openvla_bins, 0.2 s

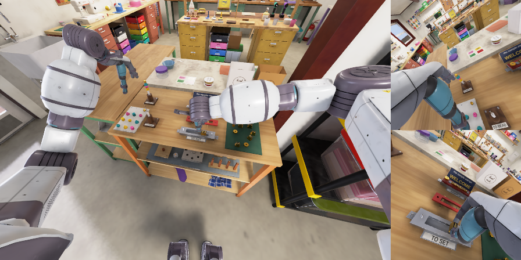R 28 -14 738, -2 67 74, 31 -70 65, 4, tips 21 41 153, 24 75 155, 9 55 80. L -341 -249 680, 0 62 79, -6 78 -62, 119, tips 21 13 152, 30 -130 154, 6 -130 154. Base. Camera 1478, 0 -62 -79

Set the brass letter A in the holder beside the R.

128 131 132 128 128 128 0 128 128 128 128 128 128 128 128 128 128 128 128 128 128 128 255 128 128 128 128 128 128 128 128 128 128 128 128
